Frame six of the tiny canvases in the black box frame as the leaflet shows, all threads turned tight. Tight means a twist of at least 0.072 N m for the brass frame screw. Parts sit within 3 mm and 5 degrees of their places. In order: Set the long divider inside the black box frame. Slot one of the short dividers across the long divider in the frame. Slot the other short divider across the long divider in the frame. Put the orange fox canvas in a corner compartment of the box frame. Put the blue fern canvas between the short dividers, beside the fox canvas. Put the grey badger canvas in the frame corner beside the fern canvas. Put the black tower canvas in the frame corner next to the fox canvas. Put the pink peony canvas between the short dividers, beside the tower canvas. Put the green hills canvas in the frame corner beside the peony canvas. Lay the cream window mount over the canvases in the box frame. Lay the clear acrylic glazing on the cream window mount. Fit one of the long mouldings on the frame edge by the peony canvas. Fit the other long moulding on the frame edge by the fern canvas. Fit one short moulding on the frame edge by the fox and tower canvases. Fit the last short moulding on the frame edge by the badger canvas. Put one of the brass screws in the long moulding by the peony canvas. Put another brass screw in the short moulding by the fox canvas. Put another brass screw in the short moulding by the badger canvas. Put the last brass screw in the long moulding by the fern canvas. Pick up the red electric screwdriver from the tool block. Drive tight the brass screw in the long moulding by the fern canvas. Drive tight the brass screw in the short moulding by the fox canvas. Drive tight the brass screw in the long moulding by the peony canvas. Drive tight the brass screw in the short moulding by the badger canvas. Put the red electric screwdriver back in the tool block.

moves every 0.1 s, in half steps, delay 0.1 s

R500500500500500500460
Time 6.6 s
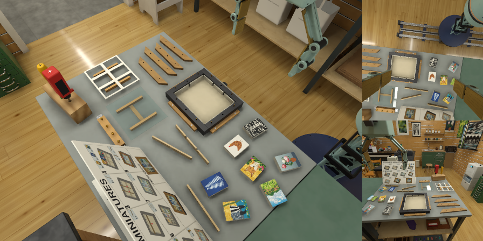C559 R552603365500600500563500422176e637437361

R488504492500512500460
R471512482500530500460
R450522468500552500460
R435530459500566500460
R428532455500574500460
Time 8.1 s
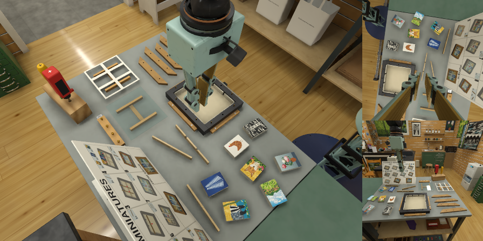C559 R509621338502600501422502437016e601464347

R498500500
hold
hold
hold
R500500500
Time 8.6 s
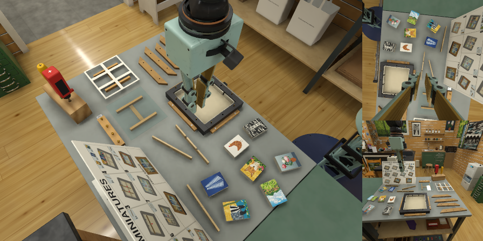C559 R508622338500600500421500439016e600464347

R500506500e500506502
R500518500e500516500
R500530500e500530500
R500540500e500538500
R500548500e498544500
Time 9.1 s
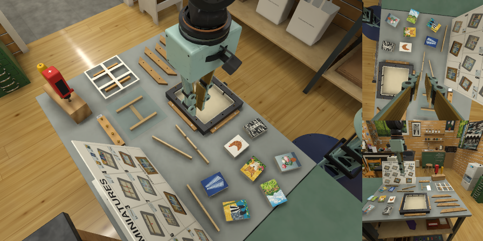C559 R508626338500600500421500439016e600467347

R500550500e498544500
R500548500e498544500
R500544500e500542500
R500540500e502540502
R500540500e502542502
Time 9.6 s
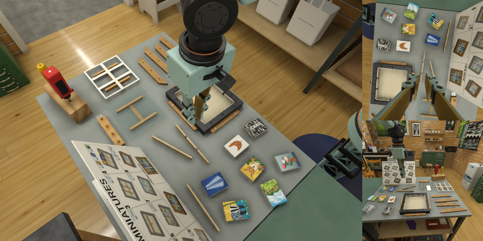C559 R508639338500600500421500439016e600479347

R500542500e502544500
R498546500e500544500
R500542500e500542500
R500542500e500540500
R500540500e502540500
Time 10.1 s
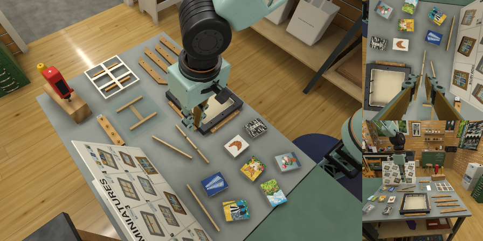C559 R508650338500600500421500439016e600490347

R500542500e502542500
R500544500e500544500
R500544498e500542500
R500542500e500540500
R500538500e502540502
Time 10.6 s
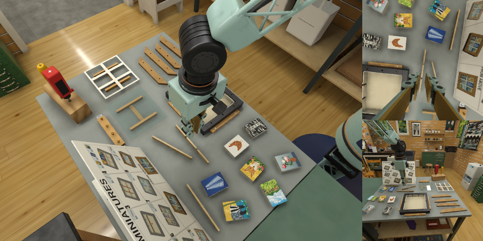C559 R508661338500600500421500439016e600501347

R500542500e502542502
R500544500e500544500
R500540500e502540502
R500528500e506536501
R500516500e506524501
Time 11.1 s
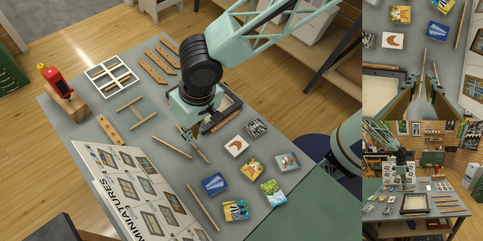C559 R508672338500600500421500439016e600512347

R500506500
hold
hold
hold
hold
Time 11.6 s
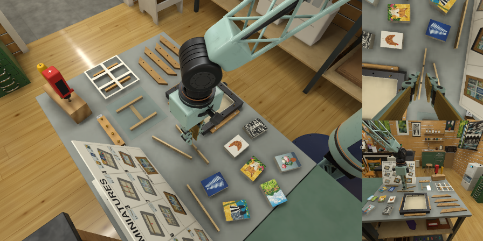C559 R508673338500600500421500439016e601515347

R502522500500500500496
R504542499
R504550499
R502538500
R500522500
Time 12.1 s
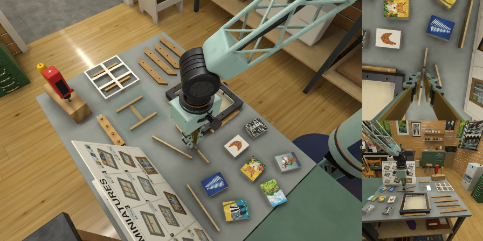C559 R509680338501600500421501439012e598518347

hold
hold
R500500500500500500487
hold
hold
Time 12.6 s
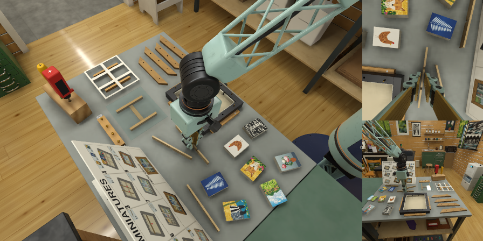C559 R509682338501600500421501439009e597520346

hold
hold
hold
R502466500
R503434503
R507412523
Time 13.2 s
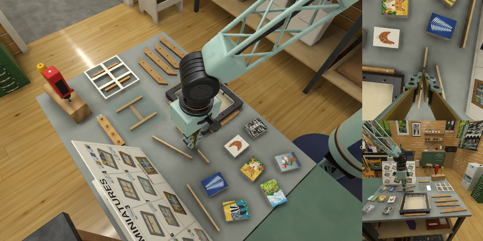C559 R509681338500600500421500439004e598519347

R511424549500498500500
R522448585
R530474612
R533496626500498498500
R535498625
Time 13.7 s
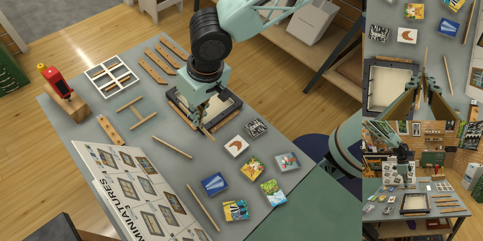C559 R513664354499600500422499438004e608508356

R532502624
R531506618504498499500
R522526589
R514542554
R505538523
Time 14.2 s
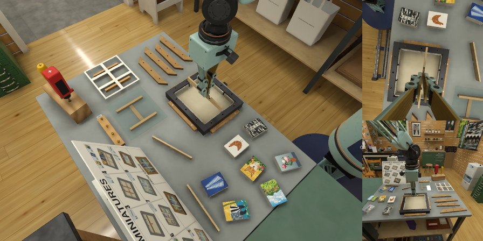C559 R521666384499600498423498436004e612506373

hold
hold
hold
hold
hold
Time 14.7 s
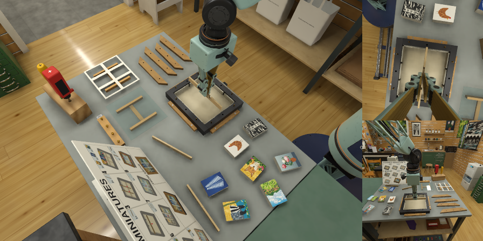C559 R522670386499600500423500436004e610507374

hold
R500514500
R500526500
R500532500
R500524500
R500522500500500500500
R500526500
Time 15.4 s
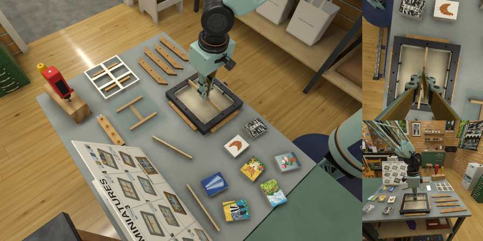C559 R522675386499600500423500436004e607510374

R500526500
R500520500
R500514500
hold
hold
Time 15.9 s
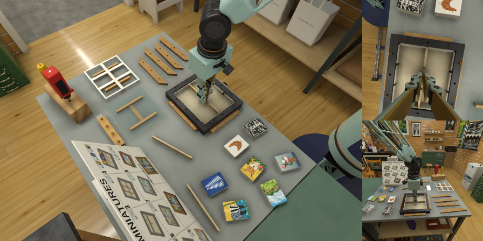C559 R522681386501600500423500436004e604513375

hold
R500502500502500502510
R500502500502500502506
hold
hold
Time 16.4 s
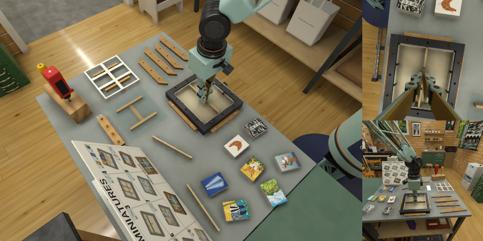C559 R522681386500600499423500436007e604513375

R502482498
R500454498500500500500
R492432483500496500500
R480432459500492500500
R467450428500488498505
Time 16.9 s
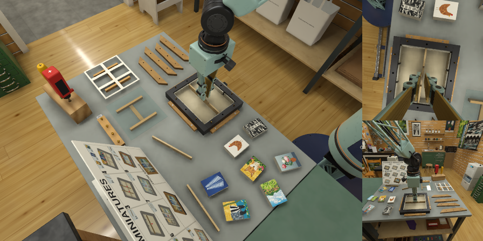C559 R521673385499600500423499436012e608509373

R456476405500484498500
R449496393500480498500
R448502387500478500500
R450500388498480500500
R450502388498480500500
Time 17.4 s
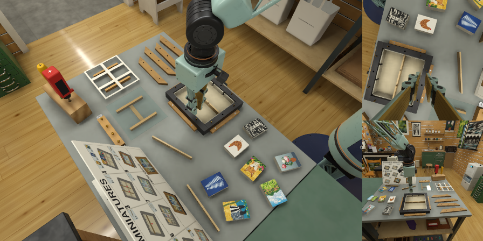C559 R510666362501600501434501425017e605511360

R448504391498480502500
R450506390497480503500
R459518411497484503500
R473538443497488503500
R485542471
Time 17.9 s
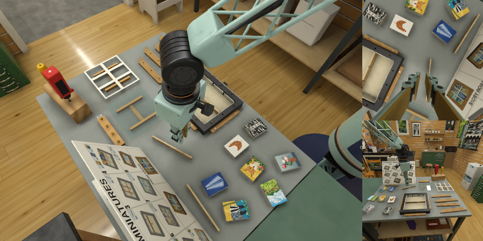C559 R498667334501600501447502415017e597520345

R494524491497498503500
hold
hold
hold
R500502500
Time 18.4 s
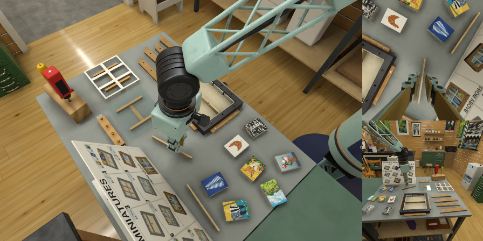C559 R496673331500600500450500413017e594523343

hold
R500512500500500500496
R500532500
R500546500
R500544500
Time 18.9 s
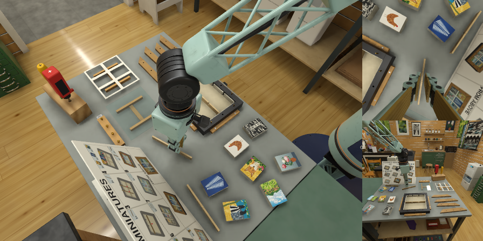C559 R496676331500600500450500413013e593524343

R500528500
R500514500
hold
hold
hold
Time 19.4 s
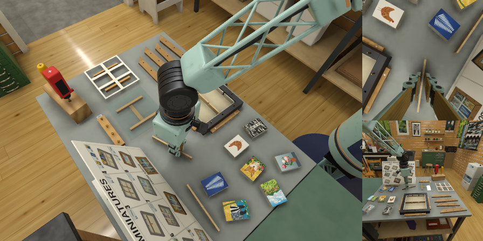C559 R496682331500600500450500413013e590527343

R500500500500500500487
hold
hold
hold
hold
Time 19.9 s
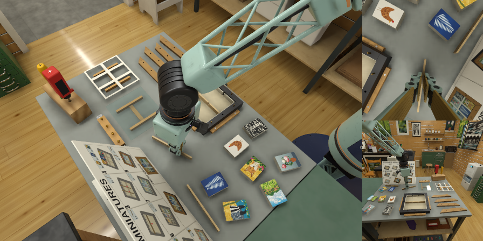C559 R496682331500600500450500413004e590527343

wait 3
R500468500
R500436502
R507414515500492500500
R512422534500482498500
R526442568500466498500
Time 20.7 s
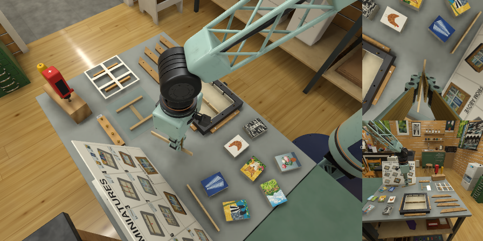C559 R497671332499600500452499412004e595521344

R536464596500450498500
R544488611500442498500
R545496615502440498500
R545500617503440497500
R545500617503438497500
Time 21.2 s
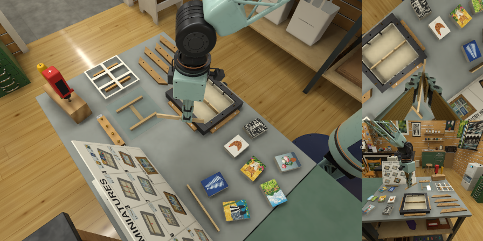C559 R506663355499600498493498400004e604512357

R545502617504438499500
R545502615504440499500
R544504613504442499500
R542512605503444497500
R529530575503460497500
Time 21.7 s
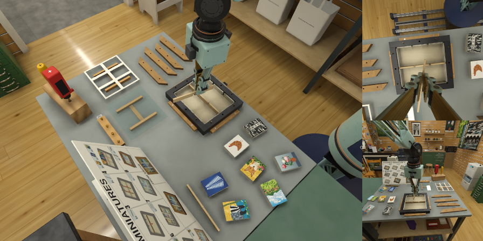C559 R517663385499600498547499412004e611507373

R516544542504478499500
R506536515504492499500
R503516503
hold
hold
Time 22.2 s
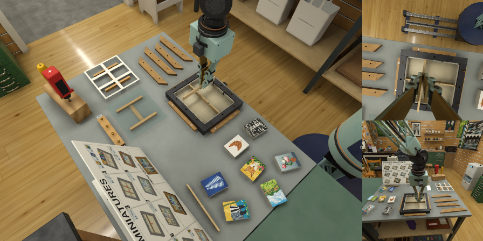C559 R522670396500600499564499423004e610509379

hold
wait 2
R500512502
R500526502
R500532500
R500526500
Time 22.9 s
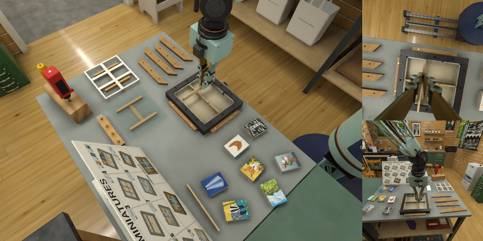C559 R522673396500600499563500423004e608510380

R500522500
R500524500
R500524500
R500522500
R500512500
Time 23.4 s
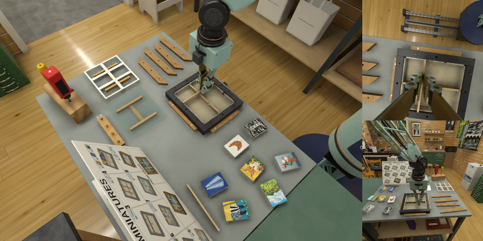C559 R522679396500600499563499423004e605513380

hold
hold
R500502500500500500510
R500502500500500500506
hold
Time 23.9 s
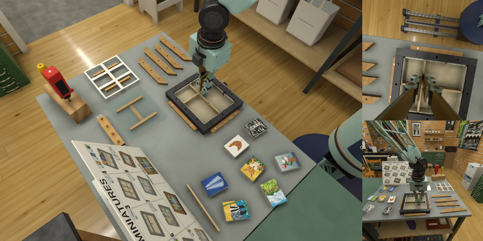C559 R522681396500600500563500423004e604513380

hold
hold
hold
R500482498
R500452498
R500426482500494500500
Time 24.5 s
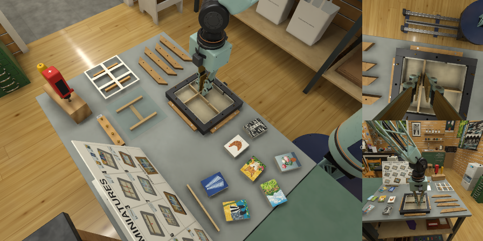C559 R522680396500600500563500423012e605513380

R500422455500482500500
R498442420500470498505
R498470392502462498500
R496494376500456498500
R499502369500452498500
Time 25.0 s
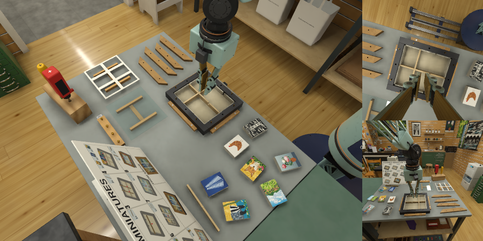C559 R521664382499600500577501436012e612505371

R497502371498452498500
R496502367498452500500
R497500371498454500500
R497500369496454499500
R495502372496454499500
